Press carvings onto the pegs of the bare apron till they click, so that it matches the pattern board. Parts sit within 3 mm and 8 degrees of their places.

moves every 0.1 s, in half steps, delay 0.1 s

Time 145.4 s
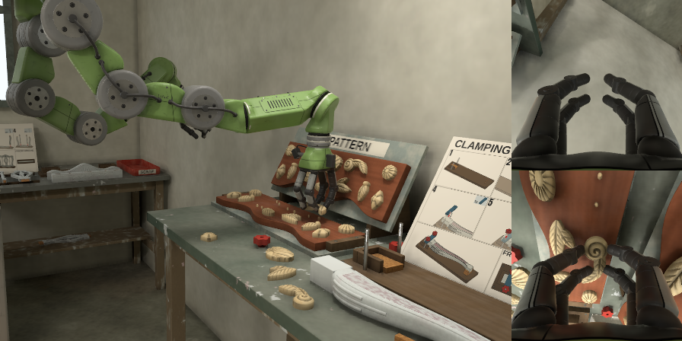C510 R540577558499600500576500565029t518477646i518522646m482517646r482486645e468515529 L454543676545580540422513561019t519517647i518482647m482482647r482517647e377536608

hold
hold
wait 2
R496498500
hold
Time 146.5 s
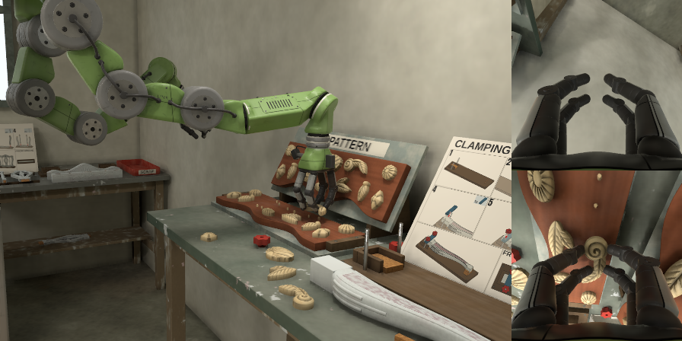C510 R539578559500600500576500566029t518477646i518522646m482517646r482485646e468516529 L454543676545580540422513561019t519517647i518482647m482482647r482517647e377536608

R496514500500498500500
R497516499500498500500
R499516498
R498514497
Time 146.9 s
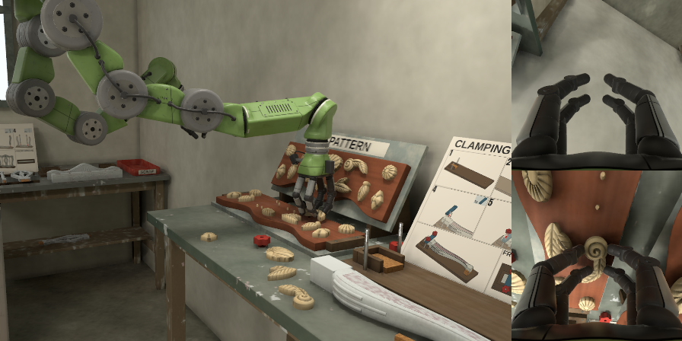C510 R539581559500600500574500567029t518477646i518522646m482517646r482485646e468517530 L454543676545580540422513561019t519517647i518482647m482482647r482517647e377536608

R496516498
hold
hold
R496506498
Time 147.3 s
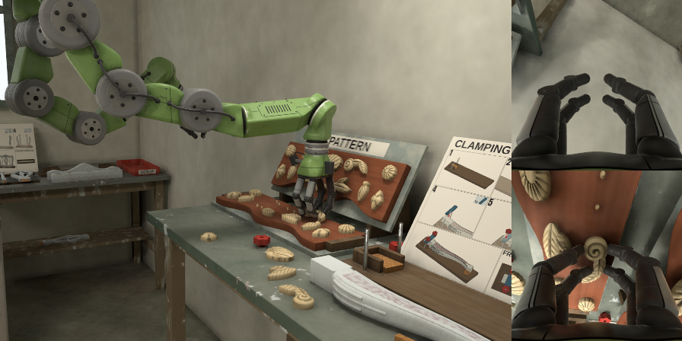C510 R539582559500600500574500567029t518476646i518521645m482516646r482485646e468517530 L454543676545580540422513561019t519517647i518482647m482482647r482517647e377536608

R496498498
R496496498
R496494498
hold
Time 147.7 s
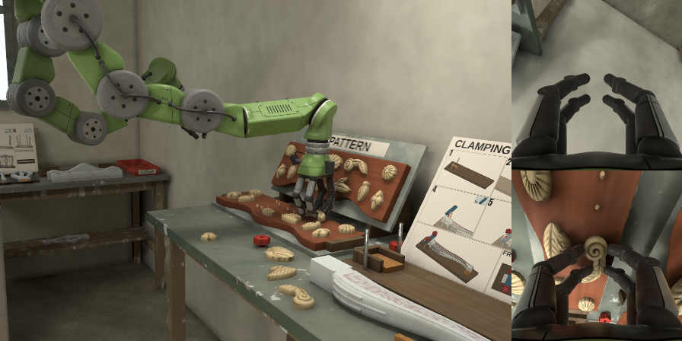C510 R539581559499600500574500567029t518476647i518522646m482516646r482485646e468517529 L454544676545580540422513561019t519517647i518482647m482482647r482517647e377536608

R499498498
R499506498
R497512499
R497512499
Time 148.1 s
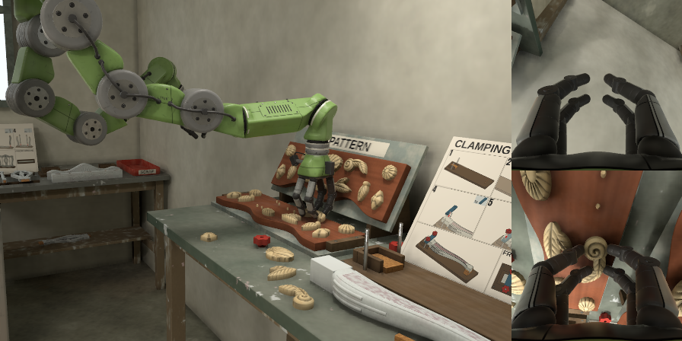C510 R539582559500600500574500567029t518476646i518522646m482516646r482485646e468517530 L454543676545580540422513561019t519517647i518482647m482482647r482517647e377536608

R497512499
hold
hold
hold
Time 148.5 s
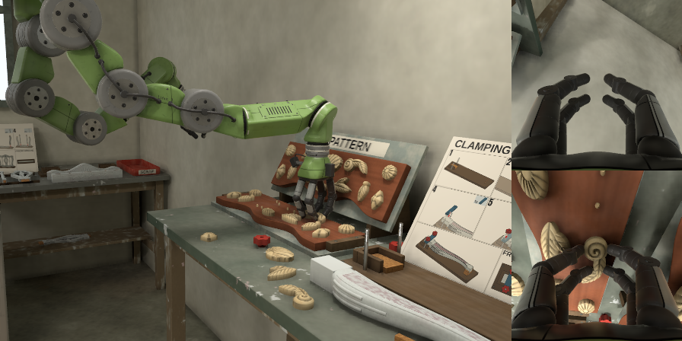C510 R539583559500600500574500567029t518476646i518522646m482516646r482485646e468517530 L454543676545580540422513561019t519517647i518482647m482482647r482517647e377536608

R496504500t500512496i499487496m499486495r499509497
R494502501t500504499i500495499m500495499r500503499
R495502503t500499500i500501500m500501500r500499500
R493500504t500499500i500501500m500501500r500499500
R493494504t500499500i500502500m500502500r500498500
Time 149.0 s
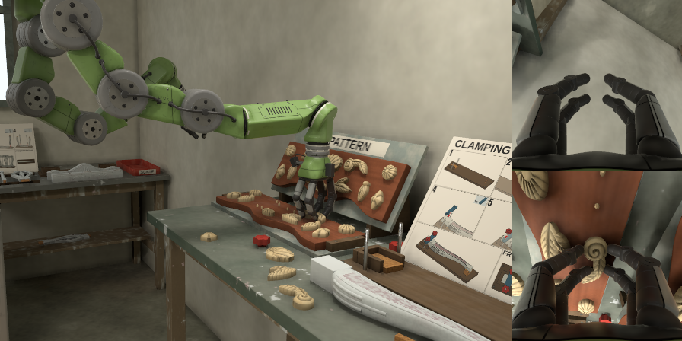C510 R539583559500600500574500567032t518475647i518523646m482518646r482484646e468517530 L454543676545580540422513561019t519517647i518482647m482482647r482517647e377536608

R493488504t500498500i500502500m500502500r500498500
R495478503t500495500i500506500m500507500r500492500
R497472502t500494500m500510500r500489501
R497480499t500497500i500503500r500490500
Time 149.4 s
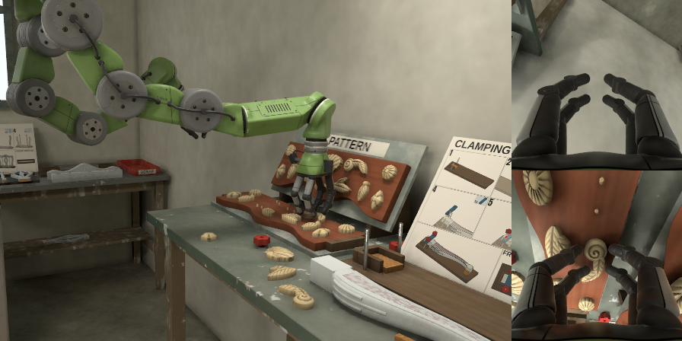C510 R539580560500600500574500567040t518471647i518527646m482522646r482480646e467517530 L454543676545580540422513561019t519517647i518482647m482482647r482517647e377536608

Rt500501500i500501500m500505500r500493500
R499498498
hold
R497496499t500503500i500498500m500497500r500502500
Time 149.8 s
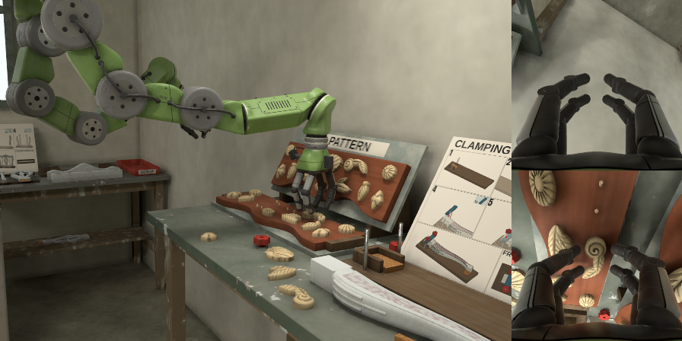C510 R539578560500600500574500567042t518470647i518529646m482529647r482471646e467516530 L454543676545580540422513561019t519517647i518482647m482482647r482517647e377536608

R496490498499500498500t500505500i500496500m500495500r500504500
R496484498496500498500t500505500
R499486498494500494500t500505500i500496500m500495500r500504500
R499492498493500492500t500505500i500496500m500495500r500504500
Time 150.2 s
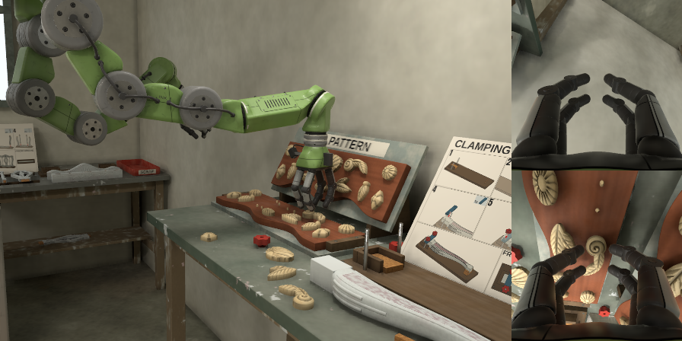C510 R539576560501600498574500567034t518475647i518525646m482525647r482474646e467516530 L454543676545580540422513561019t519517647i518482647m482482647r482517647e377536608

R499496498489500490500t500505500i500496500m500495500r500504500
R498498497487500489500t500505500i500496500m500495500r500504500
R499496498486500487500t500505500i500496500m500495500r500504500
R499496498486500487500t500505500i500496500m500495500r500504500
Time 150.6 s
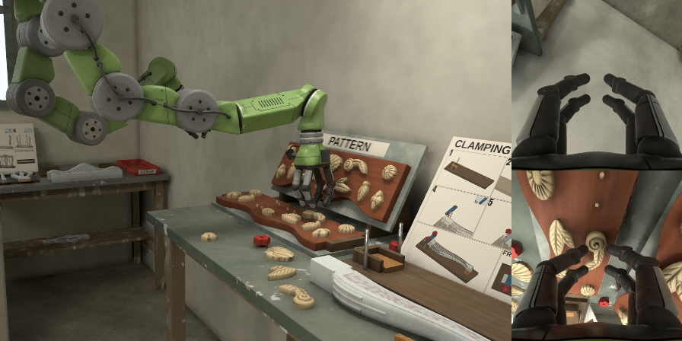C510 R539576560510599489574500567022t518482647i518520646m482519647r482480646e464518532 L454543676545580540422513561019t519517647i518482647m482482647r482517647e377536608

R498496497486500487500t500505500i500496500m500495500r500504500
R498496497486500485500t500505500i500496500m500495500r500504500
R498498497487500486500t500505500i500496500m500495500r500504500
R499498498487500489500t500505500i500496501m500495500r500504501
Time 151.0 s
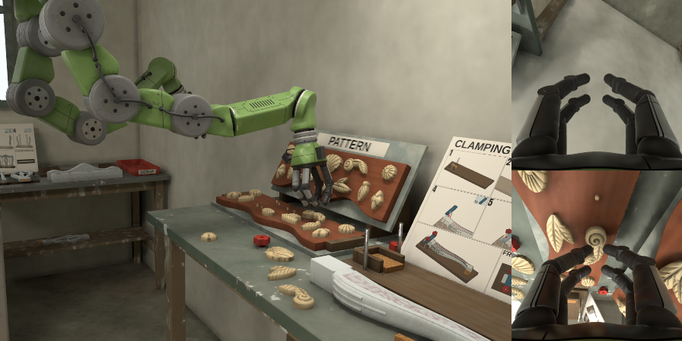C510 R540575559519596480574500567013t518488647i518516646m482514647r482483646e461520534 L454543676545580540422513561019t519517647i518482647m482482647r482517647e377536608

R499502498488500491500t500505500i500496501m500495500r500504501
R499506498490500492500t500505500i500496500m500495500r500505500
R499514498t500504500i500494500m500495500r500506500
R498518497i500494500m500495500r500506500
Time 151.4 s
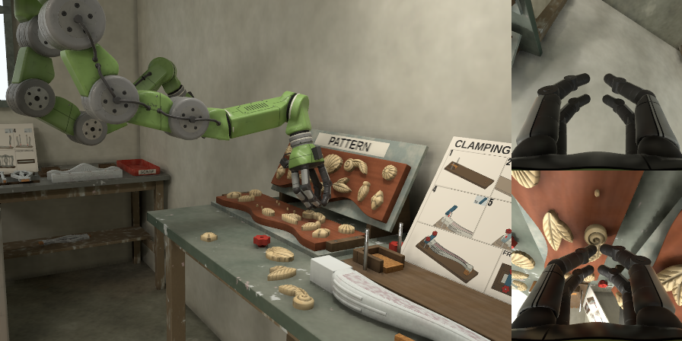C510 R540576559524593472574500567002t518494647i518512647m482508647r482488647e459522536 L454543676545580540422513561019t519517647i518482647m482482647r482517647e377536608

R496520498i500495500r500506500
R496526498i500498499m500498499r500502499
R496530498500500500500t501507498i500490496m500491496r500509496
R498534497t501512495i500483492m500484492r500516492
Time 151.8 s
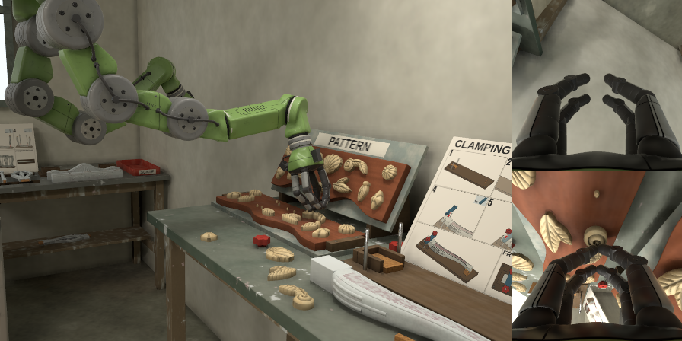C510 R540578558526593473574499567000t517495646i518510647m482505647r482492647e459523536 L453543676545579540422514561019t519517647i518482647m482482647r482517647e377536608

R499534498t501515493i500478489m500480489r500520489
hold
hold
R496498493t501510495i500483492m500485492r500515492
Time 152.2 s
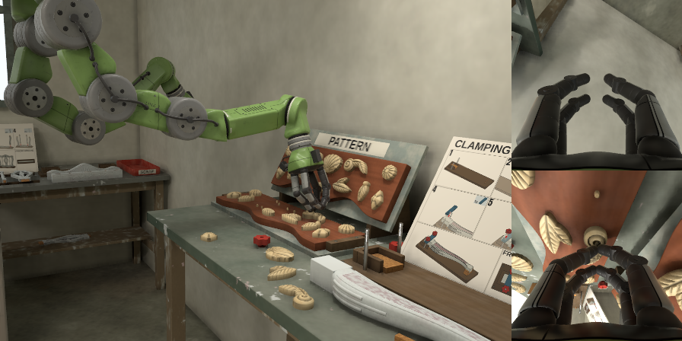C510 R540578559526593473574499567000t517496646i518508646m482504646r482494646e459522536 L453543676545579540422514561019t519517647i518482647m482482647r482517647e378536608

R491464484t501493499i500501498m500504498r500497498
R477442453505502504500t501477502i500522501m500525501r500477501
R458444420511504507500t501472501i500530501m500533501r500470501
R445464398517506513500t501474500
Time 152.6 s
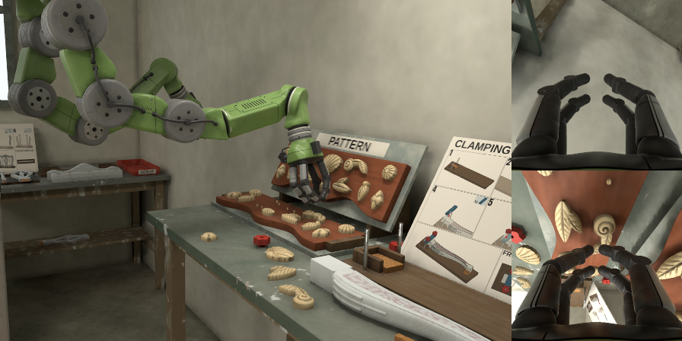C510 R537570553523594475574499567017t518483647i518517646m482515646r482483646e456523532 L455544677545580540422513561019t519517647i518482647m482482647r482517647e378536608

R444484389519508517500
R449506389521510520500t500493500
R451520392522510522500
R453530396518508519500
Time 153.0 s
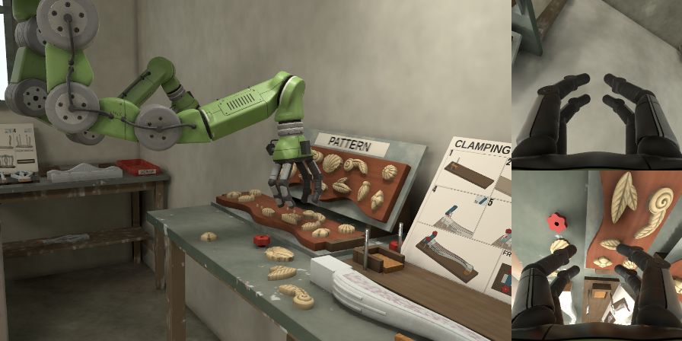C510 R525569529511599490578498562058t519463646i518537647m482537647r482463647e447526517 L453543676545580540422513561019t519517647i518482647m482482647r482517647e377536608

R454538402516506516500
R459550422511504510500
R470558448504504507500
R485550474e490530492 Le501498502
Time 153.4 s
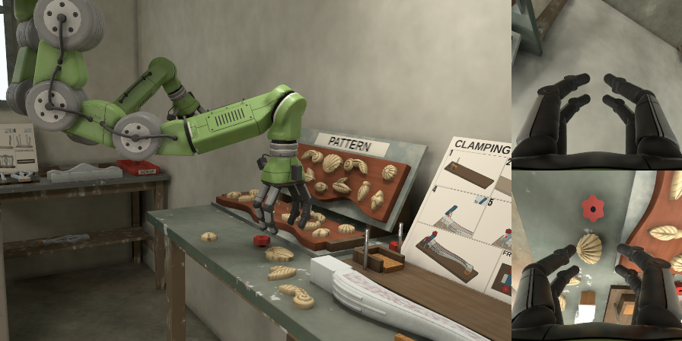C510 R516579511501600500581499559058t519463647i518537647m482537647r482463647e440529507 L454543676545580540422513561019t519517647i518482647m482482647r482517647e377536608

R495536491
R499518498
hold
hold
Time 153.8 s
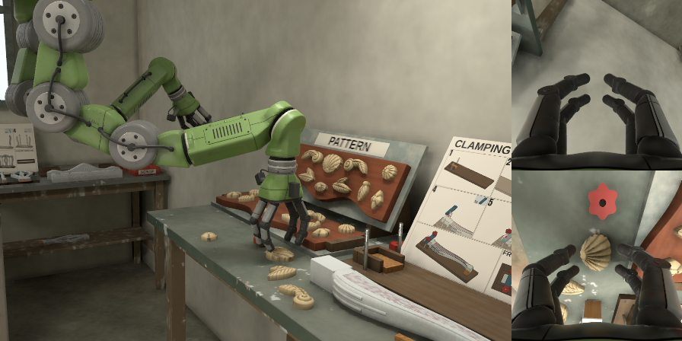C510 R515585509500600500581500558058t519463647i518537647m482537647r482463647e439534506 L454543676545580540422513561019t519517647i518482647m482482647r482517647e377535608

hold
R498502501
R499506503
R499508503
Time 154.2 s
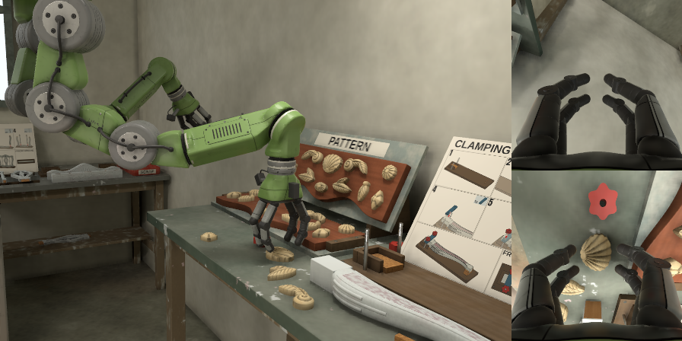C510 R515586509500600500581500558058t519463647i518537647m482537647r482463647e439534506 L454543676545580540422513561019t519517647i518482647m482482647r482517647e377536608

R499510503501502497500
R498510501
R497510499
R497508499
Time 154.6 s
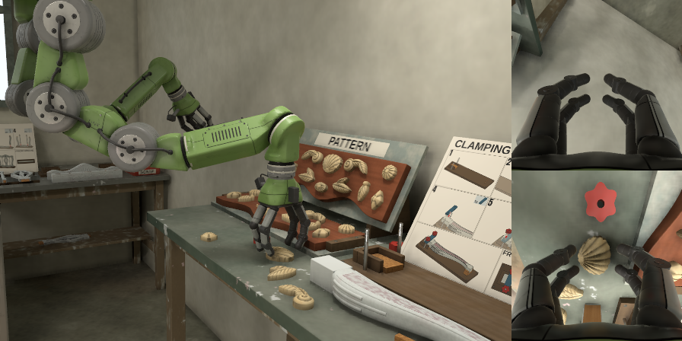C510 R515588510501600500582500558058t519463647i518537647m482537647r482463647e438535506 L454543676545580540422513561019t519517647i518482647m482482647r482517647e377536608

R498508501
R500510500
R500510500
R497506499
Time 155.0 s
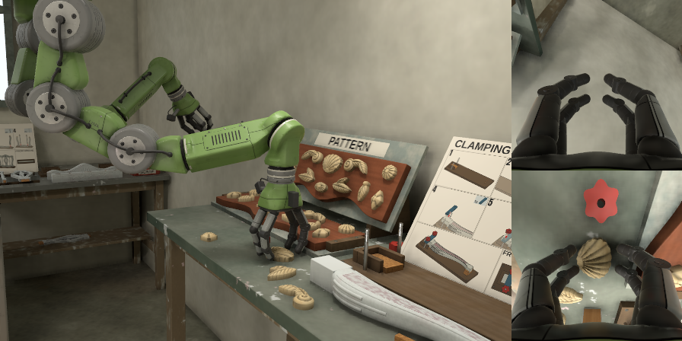C510 R515591510501600500582500558058t519463647i518537647m482537647r482463647e438536506 L454543676545580540422513561019t519517647i518482647m482482647r482517647e377536608

R497502499
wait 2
Rt500505500i500495500m500495500r500505500
hold
Rt500505500i500495500m500495500
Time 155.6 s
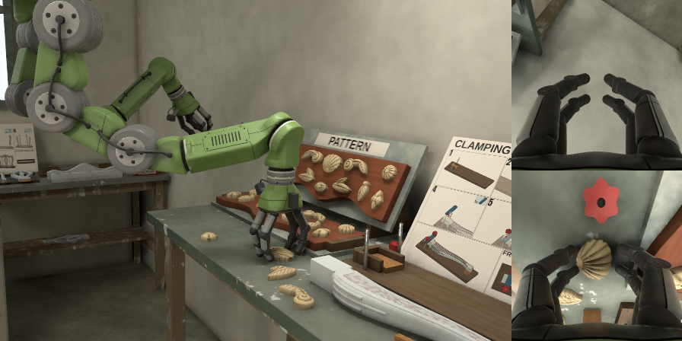C510 R515591510501600500582500558058t519464647i518537647m482537647r482463647e438536506 L454543676545580540422513561019t519517647i518482647m482482647r482517647e377536608

Rt500506500i500495500m500495500r500505500
Rt500506500i500495500m500495500r500505500
Rt500506500i500495500m500494500r500505500
Rt500501500i500495500m500499500r500505500
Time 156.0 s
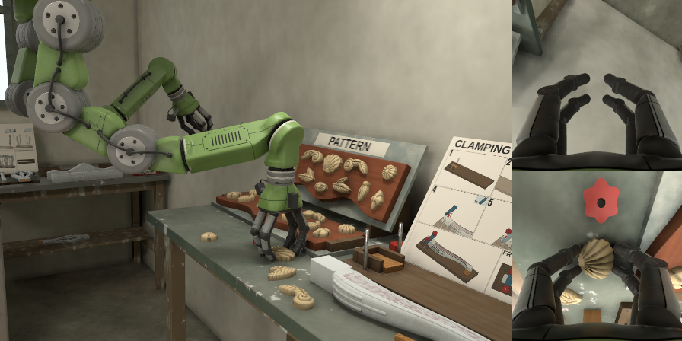C510 R515591510501600500582500558044t519471647i518532647m482531647r482468647e438536506 L454543676545580540422513561019t519517647i518482647m482482647r482517647e377536608

Rt500503499i500497499m500496499r500504499
Rt500509497i500489497m500488496r500511497
Rt500514496i500482495m500480494r500519495
R498488501t500515495i500479494m500478493r500522494
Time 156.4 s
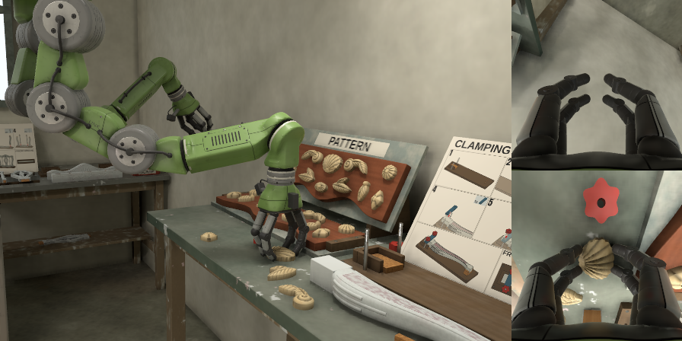C510 R515591510501600500582500558041t519473646i518530646m482530646r482469646e438536506 L454543676545580540422513561019t519517647i518482647m482482647r482517647e377536608

R499464503i500480495m500479494
R500440512500502500500t499513496
R500420528m500478494
R505426555501502502500
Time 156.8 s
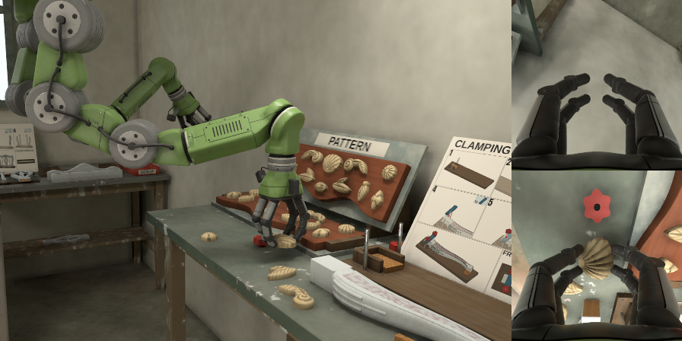C510 R515582512501600500582499557038t519474646i518528646m482529646r482470646e439533507 L454543676545580540422513561019t519517647i518482647m482482647r482517647e377536608

R512452588501504502500
R516476611500504500500
R517486615500504500500
R516492618502504499500
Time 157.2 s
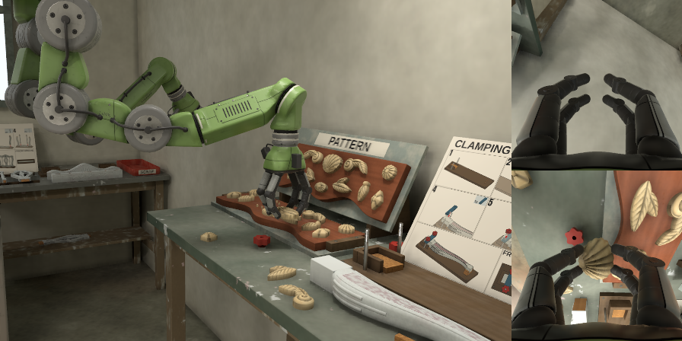C510 R518573531500600499584500555038t519474646i518528646m482529646r482470646e444526513 L454543676545580541422513561019t519517647i518482647m482482647r482517647e377536608

R515496616502504499500
R516500614502506499500
R517504615
R515506609
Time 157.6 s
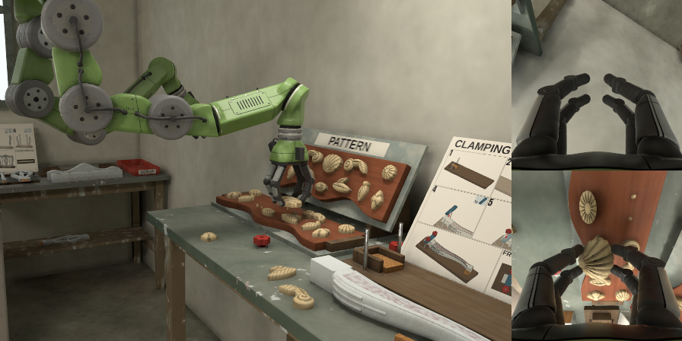C510 R522573557500600499586500551038t519474646i518528646m482529646r482470646e452521524 L454543676545580541422513561019t519517647i518482647m482482647r482517647e377536608

R512508595502502499500
R508510569
R505514541
R503512517
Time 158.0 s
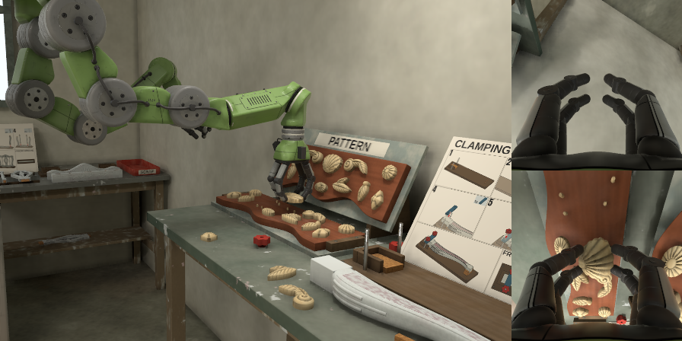C510 R525575576500600499586501551038t519474646i518528646m482529646r482470646e459515535 L454544676545580540422513561019t519517647i518482647m482482647r482517647e377536608

R500506504
hold
R499500498502500499500
hold
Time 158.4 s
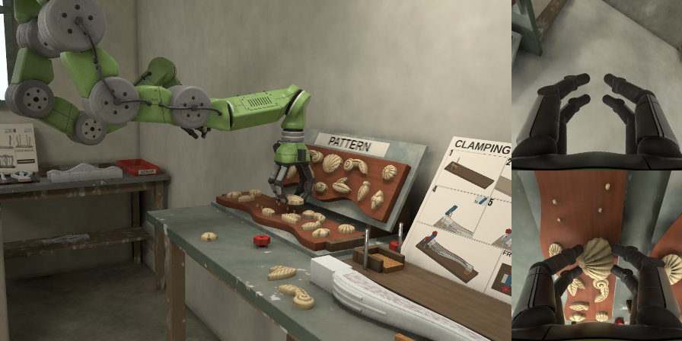C510 R525577577500600500586500551038t519474646i518528646m482529646r482470646e459516537 L454543676545580540422513561019t519517647i518482647m482482647r482517647e377536608

hold
hold
hold
R496504498500502500500 Le498490497
R495510499500504500500
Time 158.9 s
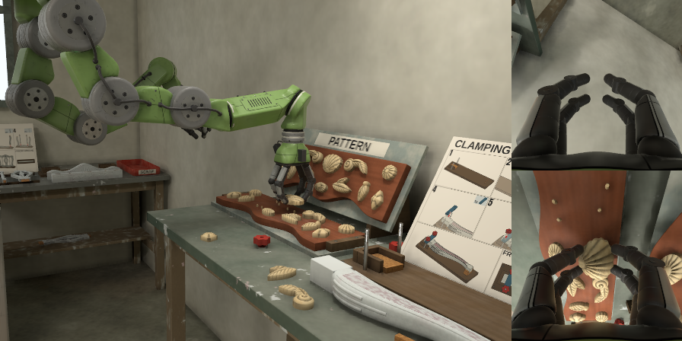C510 R526577577500600500586500550038t519474646i518528646m482529646r482470646e459516537 L454543676545580540422513561019t519517647i518482647m482482647r482517647e377536608

R495514499500504500500
R496516498500504500500
R499516498
R499516498
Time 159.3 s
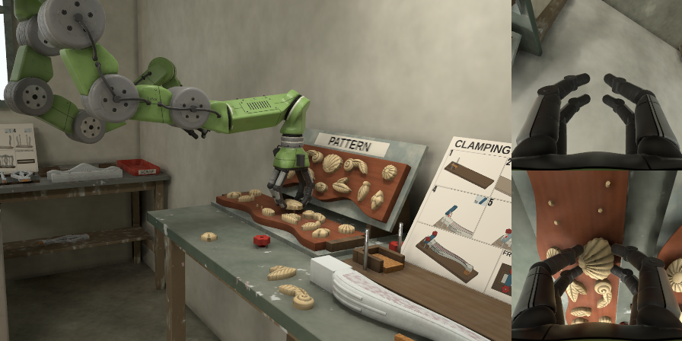C510 R525580577500600500588500548038t519474646i518528646m482529646r482470646e459516537 L454543676545580540422513561019t519517647i518482647m482482647r482517647e377534607

R499516498
R497516499
Rm501479494r501521494
R496506498
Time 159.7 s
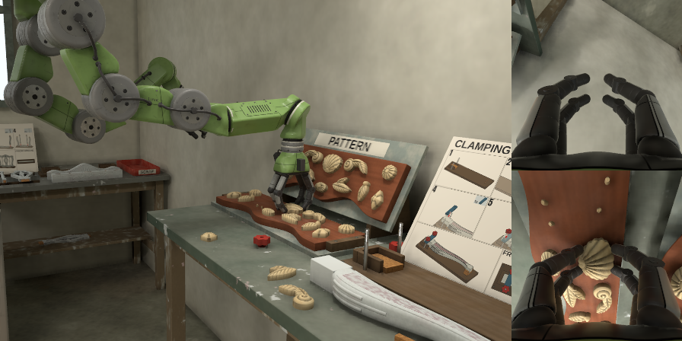C510 R525583578501600500588499548038t519474646i518528646m482529646r482470646e459517537 L454543676545580540422513561019t519517647i518482647m482482647r482517647e377534607

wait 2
R496504498t500506499i500490498m500489498r500511498
R496502498t500499500i500499500m500499500r500501500
R496502498i500501500m500501500r500499500
R496500498t500499500i500501500m500501500r500499500
R496496498t500498500i500502500m500502500r500498500
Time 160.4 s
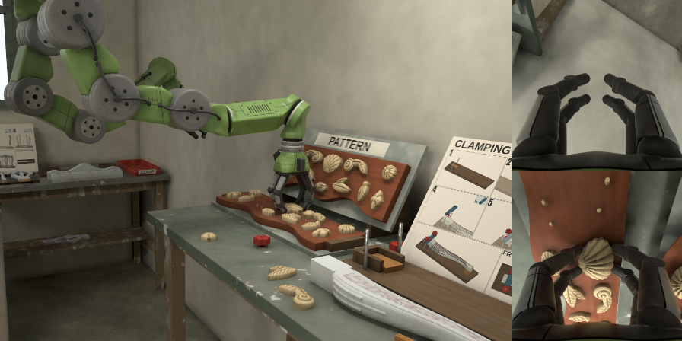C510 R525583578500600500588500548041t519473646i518530646m482531647r482468646e459517537 L454543676545580540422513561019t519517647i518482647m482482647r482517647e377534607

R496490498t500497500i500502500m500502500r500497500
R498478497t500493500i500505500m500504500r500495500
R498470497i500504500r500497500
R497478499i500502500m500501500r500499500
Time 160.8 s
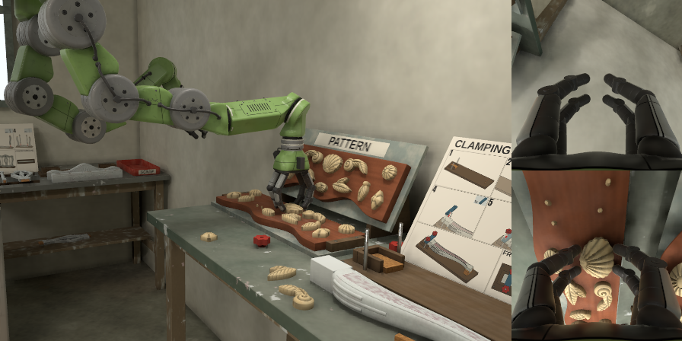C510 R525581577500600500588500548047t519469646i518532646m482533647r482466646e459516536 L454543676545580540422513561019t519517647i518482647m482482647r482517647e377534607

Rt499499500r500501500
hold
R499498498
R499496498t500502500i500497500m500497500r500502500
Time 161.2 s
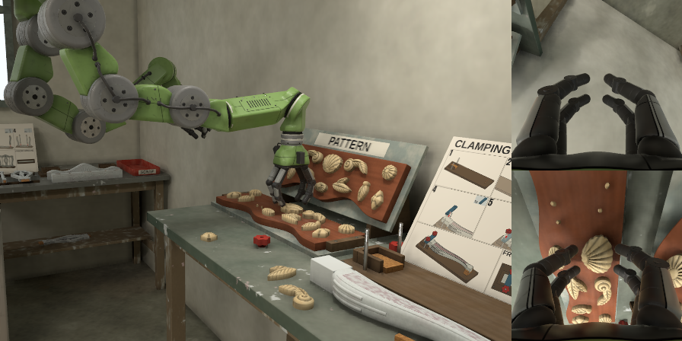C510 R525578577500600500588500548053t518466646i518534646m482535647r482465646e459515537 L454543676545580540422513561019t519517647i518482647m482482647r482517647e377534607

R499490498503500501500t500508500i500492500m500492500r500508500
R497484499504500502500t500512500i500488500m500488500r500512500
R497488499506500503500t500512500i500488500m500488500r500512500
R497494499510500506500t500511500i500488500m500488500r500512500
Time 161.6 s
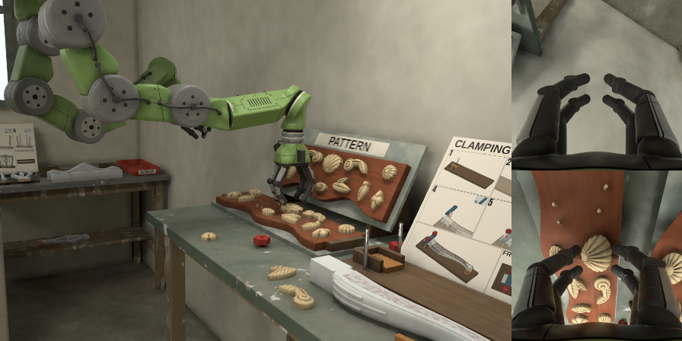C510 R525577578499600501588500548039t518473646i518528647m482528647r482471646e459515536 L454543676545580540422513561019t519517647i518482647m482482647r482517647e377534607

R498496501513500506500t500504500i500496500m500495500r500505500
R498496501514500508500t500504499i500493498m500493498r500507498
R497496502515500510500t500501500i500498500m500498500r500502500
R498496501517500509500t500504500i500496500m500496500r500504500
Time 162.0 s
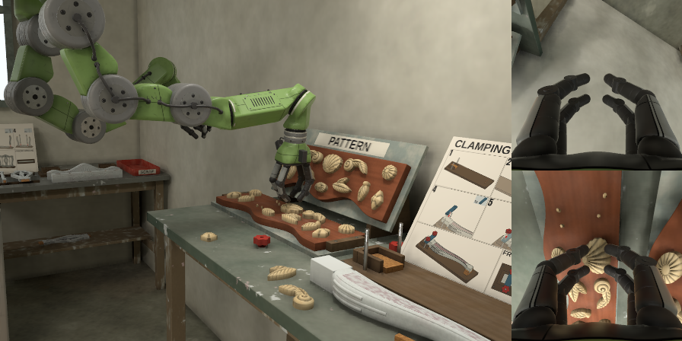C510 R525576578495599510588500548021t518482646i518518646m482518646r482481646e460514534 L454543676545580540422513561019t519517647i518482647m482482647r482517647e377534607

R498496501517500509500i500498501
R496496500517500509500t500502499i500496499m500495499r500504499
R497496502517500509500t500508497i500488495m500487495r500512496
R498498501516500507500t500501500i500498500m500499500r500501500
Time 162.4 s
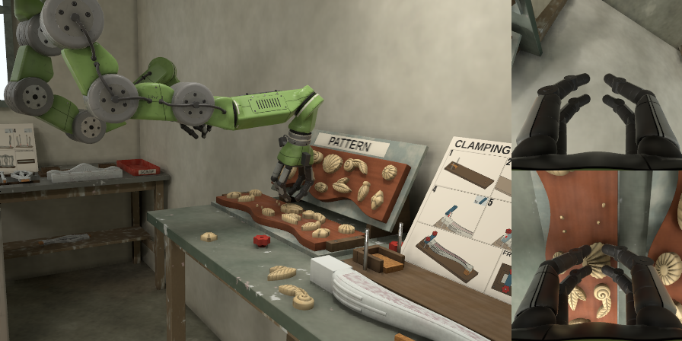C510 R524575579488597522588500548013t518485646i518515646m482514646r482485646e462514531 L454543676545580540422513561019t519517647i518482647m482482647r482517647e377534607

R498500501513500506500t500504499i500494498m500495498r500505498
R497506499510500506500t500496502i500506503m500507503r500495503
R497512499506500503500m500505502r500496502
R497520499
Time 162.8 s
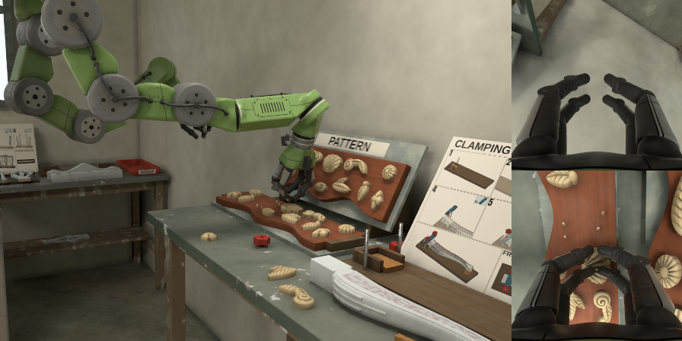C510 R524576580483593532588500548004t518489645i518509645m482509645r482490645e464514529 L454543676545580540422513561019t519517647i518482647m482482647r482517647e377534607

R497522499
R496528498
R496532498
R496536498
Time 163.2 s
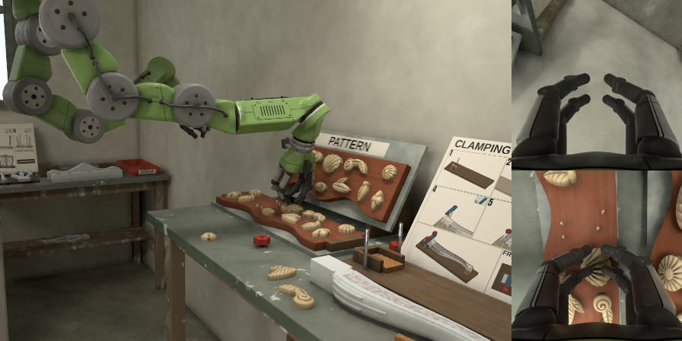C510 R524577580483593533588499548012t518486646i518514647m482514646r482486645e464514529 L453543676545579541422514561019t519517647i518482647m482482647r482517647e377534607

R499536498r500499503
Rr500499504
hold
Rm500502501
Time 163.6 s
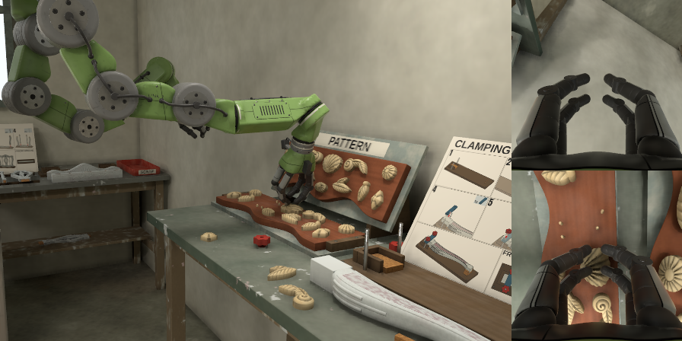C510 R524578581484593532588499547012t518486646i518514647m482513646r482485644e465514530 L453543676545579540422514561019t519517647i518482647m482482647r482517647e377534607

R497528495t500496500i500504500m500506501r500495505
R497498490t500490500i500510500m500513501r500488505
R496464481t500486500i500515500m500521501r500479505
R497442448503500494500t500487500i500514500m500516500r500477502
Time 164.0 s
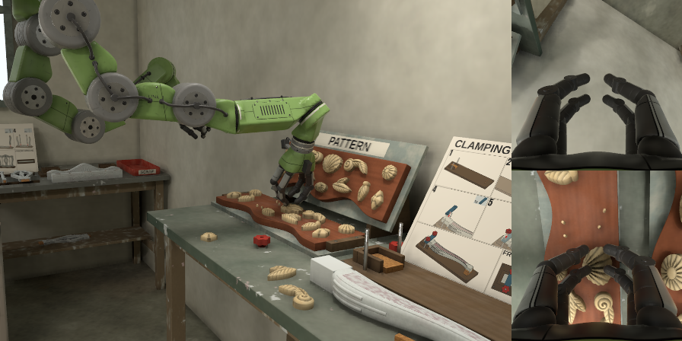C510 R524577579483593532588500548024t518479646i518520647m482521647r482480648e464514529 L454544676545580540422513561019t519517647i518482647m482482647r482517647e377534607

R493442409501502486500i500510500m500508499r500490498
R486462385500506484500t500496500r500499497e451526443
R488476377498508485500m500499500e452528445
R496488377496510486500r500502499e456524449
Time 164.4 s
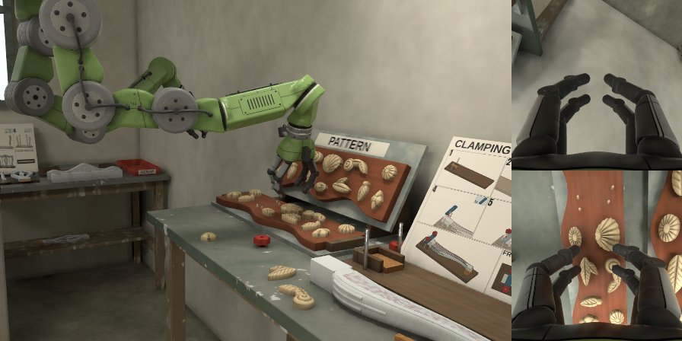C510 R523567560494594533589491545047t518469647i518531647m482532646r482467647e455516520 L454543676545580540422513561019t519517647i518482647m482482647r482517647e377535607

R500490377496510486500e458520453
R498494378495512487500e457518458
R496496377493512488500e462518462
R493498377487512489500
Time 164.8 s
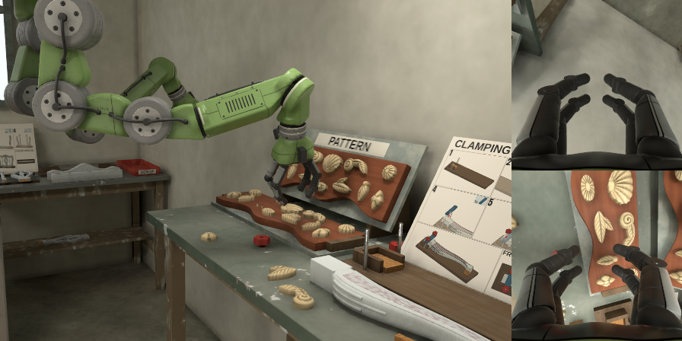C510 R523565533507595531591482537047t518469647i518532647m482532647r482468647e445522509 L454543676545580540422513561019t519517647i518482647m482482647r482517647e377534607

R493502377482514492500
R496506377477512500500
R497510379474512506500
R499514380476512510500
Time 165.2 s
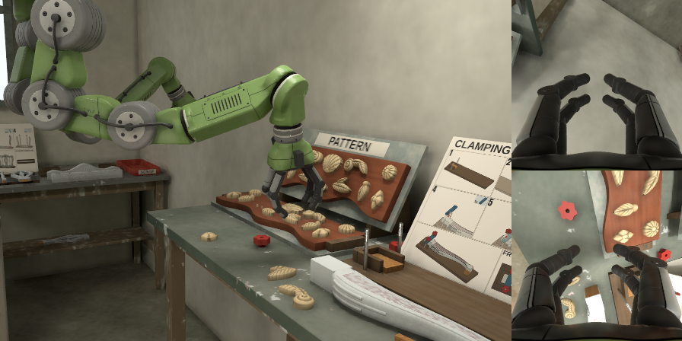C510 R523566507512598517593483531047t518468647i518532647m482532647r482468647e440524503 L454543676545580540422513561019t519517647i518482647m482482647r482517647e377535607

R499518380478510513500
R497522379481510516500
R497522379485508514500
R497522379491506508500
